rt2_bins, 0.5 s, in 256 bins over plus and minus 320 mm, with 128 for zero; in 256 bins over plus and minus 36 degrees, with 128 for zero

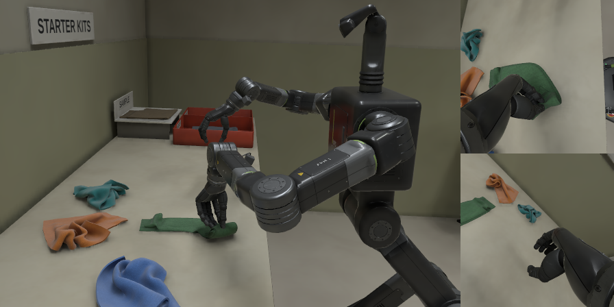R 455 -311 202, 9 1 -100, 99 15 9, 40, tips 15 19 124, 21 74 125, 4 74 125, -13 75 122, -28 77 109. L 418 59 49, -22 31 -92, -52 76 38, 0, tips 16 -37 125, 22 -52 126, 4 -51 126, -13 -47 121, -27 -49 109. Base. Camera 408 1170 602, -1 -96 -29, -100 0 4

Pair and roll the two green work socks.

0 128 128 128 128 128 128 149 128 128 128 128 128 128 128 128 128 128 128 128 128 128 128 131 124 129 172 158 153 255 128 128 128 128 128 128 128 128 128 128 128 128 128 128 128 128 128 128
